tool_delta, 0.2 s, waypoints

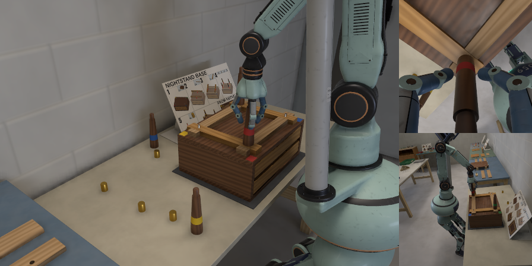R 156 485 993, 0 100 0, 87 0 -49, 42, tips 0 -29 147, 25 15 147, -25 14 146. Base. Camera 752, -1 47 88, 100 1 0

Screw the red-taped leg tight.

R500500500500500500490t500505500i495497500m504498500
